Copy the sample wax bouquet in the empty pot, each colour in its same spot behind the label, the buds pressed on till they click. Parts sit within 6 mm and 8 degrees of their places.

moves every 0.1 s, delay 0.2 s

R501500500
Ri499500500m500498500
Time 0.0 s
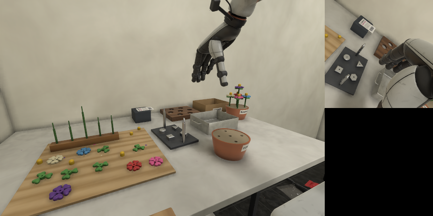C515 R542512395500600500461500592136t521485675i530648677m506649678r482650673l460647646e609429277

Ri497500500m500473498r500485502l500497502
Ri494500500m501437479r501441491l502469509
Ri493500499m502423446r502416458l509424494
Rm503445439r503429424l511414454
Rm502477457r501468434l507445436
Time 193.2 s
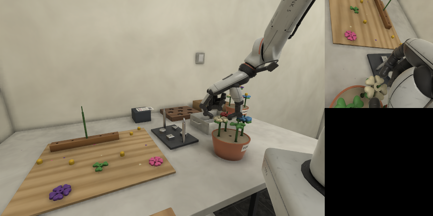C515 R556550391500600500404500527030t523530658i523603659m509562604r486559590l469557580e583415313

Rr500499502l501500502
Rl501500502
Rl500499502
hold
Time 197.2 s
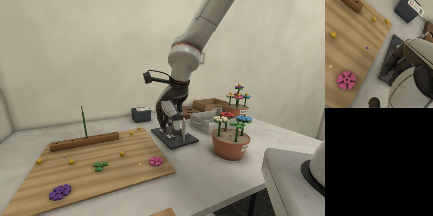C515 R504561376509598483466519592031t523530658i523603659m509562605r486557594l470556585e567416310

R488513496501514500500
R488512496502513500500
R489512496503513500500
R490512496505512500500
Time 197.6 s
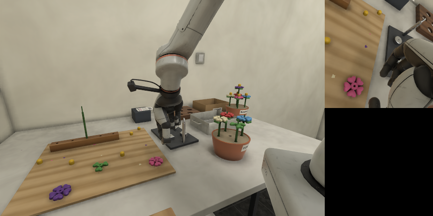C515 R498567375505598483488518598031t523530658i523603659m509562605r486557594l470556585e559418314

R491511496506512500500
R492508496506512500500
R495506496506511500500
R497505497507511501500
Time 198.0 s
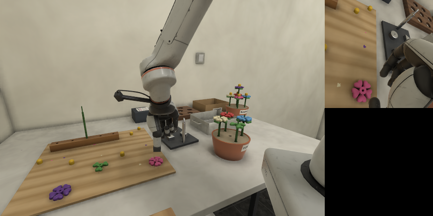C515 R494572373502599489507510599031t523530658i523603659m509562605r486557594l470556585e550422316

R497503497508510501500
R499502498505506501500
hold
hold
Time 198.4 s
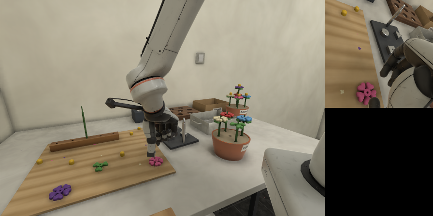C515 R492574372500600500523500597031t523530658i523603659m509562605r486557594l470556585e543425315

hold
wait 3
R502500499
hold
R501499500
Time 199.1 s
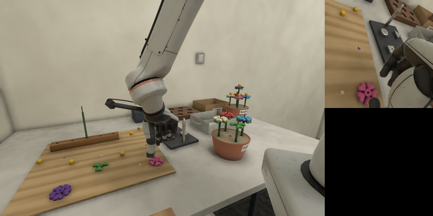C515 R492574373500600500523500597031t523530658i523603659m509562605r486557594l470556585e543425315

hold
hold
R501506500
R501514501500499500500
R501523501
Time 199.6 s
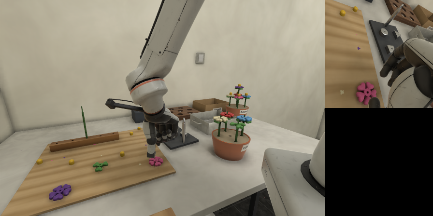C515 R492574373500600500523500597031t523530658i523603659m509562605r486557594l470556585e543425315

R501527501
R501523500
R501514499
R501506499
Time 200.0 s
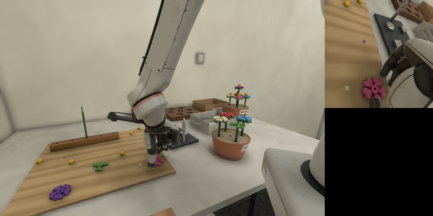C515 R492585373500600500522500597031t523530658i523603659m509562605r486557594l470556585e536429318

Ri500500501
Rt501505497i501495498
hold
hold
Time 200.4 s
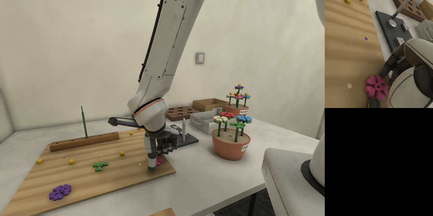C515 R492587373500600500522500597031t523530658i523603659m509562605r486557594l470556585e533431319

Rt500498501i500502500
Rt500501501i500499500m500500499r500500498l500500499
Rt500502501m500500496r500500496l500500496
Rt500504497i500496498m500500495r500500496
Rm500500495r500500496l501501496
Rm500500496r500501496l501501497
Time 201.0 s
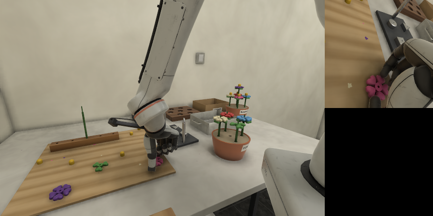C515 R492587373500600500522500597026t523533656i523600657m509562604r486557592l470556583e533432319

Rt501506499i501495499m500500496r500501496l500501497
Ri501494499m500500496r500501496l500501497
R501496500t501507499m500500496r499501496l500501497
R501490500t500508498i501493498m500500496r499501496l500501497
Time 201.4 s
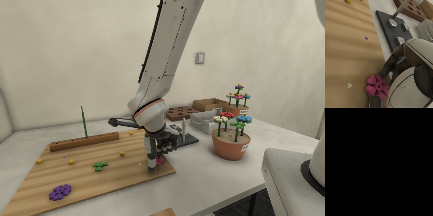C515 R492587373500600500522500597026t523533654i523599656m509562597r486558587l470557578e533432319

R503482500500501500500m500500496l500501497
R507475500500504500500t500507498m500501497r500501497l500501497
R513469500500509500500
R520466501500513500500m500502498r500502498
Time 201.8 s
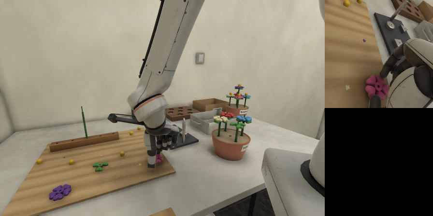C515 R492583373500600500523500597026t524534655i524599657m509562592r486558582l469559575e536429318

R525466501500516499500
R527467500499518499500
R527467499499518499500
R527467500499518499500
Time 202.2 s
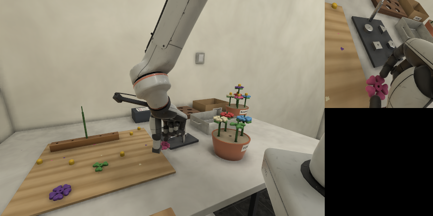C515 R500569373499600501540499591027t524534655i524599657m509564590r486560580l469559573e547422313

R528468500499518499500
R528470500500518499500
R530472500500518499500
R531475500499518499500
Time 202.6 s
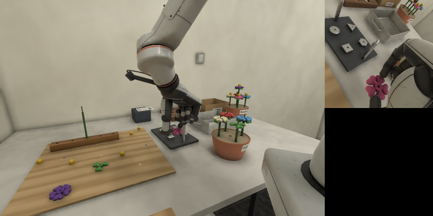C515 R512555373499600500564501577027t524534655i524599657m509564589r486560580l469559572e559417309

R533478500499518498500
R535481501500518498500
R535484500500518499500
R536487500500519499500
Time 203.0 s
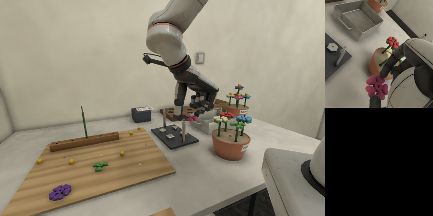C515 R525543374499600500582501557027t524534655i524599657m509564589r486560580l469559572e569415305

R537489500500518498500
R538492500500518498500
R540494500500518499500
R541497500500518499500
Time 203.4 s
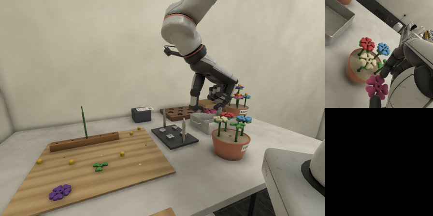C515 R541537374499600500594501533027t524534655i524599657m509564589r486560580l469559572e575414302

R541498500500518498500
R538499500500516498500
R531500500500513498500
R521500500500509498500
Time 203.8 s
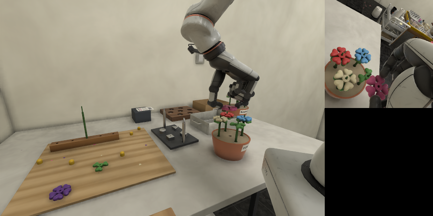C515 R558536374498600500600502506027t524534655i524599657m509564589r486560580l469559572e579414299

R512500500500505498500
hold
hold
hold
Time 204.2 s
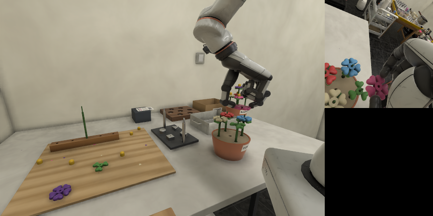C515 R568535375499600500600501492027t524534655i524599657m509564589r486560580l469559572e580414299

hold
hold
R499500500
hold
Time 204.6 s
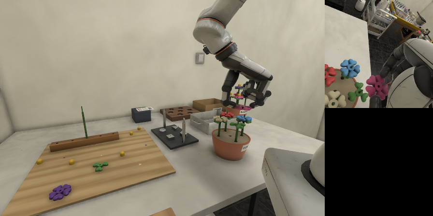C515 R569536375500600500600500492027t524534655i524599657m509564589r486560580l469559572e580414299

hold
hold
R501504503
R501510505
R500515507
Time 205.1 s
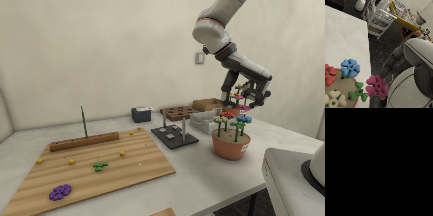C515 R568536375500600500600500492027t524534655i524599657m509564589r486560580l469559572e579414300

R500518508
R501517506
R501514502
R500510500
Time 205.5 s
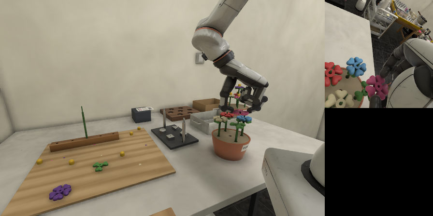C515 R568542378500600500600500492027t524534655i524599657m509564589r486560580l469559572e576414306

R500507499i501492497r500501499
R500504499
hold
hold
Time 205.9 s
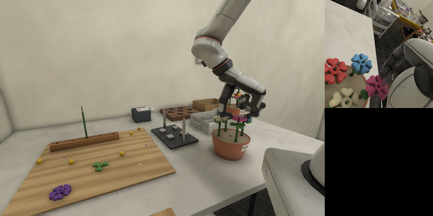C515 R568547378500600500600500492027t524533655i523599657m509564589r486560580l469559572e574415309

hold
R500503500t500509498i502490496
R500507500t500510498i502489496
R500508500
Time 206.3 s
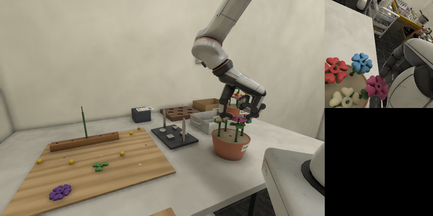C515 R568548378500600500600500492027t524533655i523599657m509564589r486561579l469559572e574415309

R500507500t500508498i501492497
Rt500503499i500498499
Rt500500499i500501500
Rt500499499i500502500
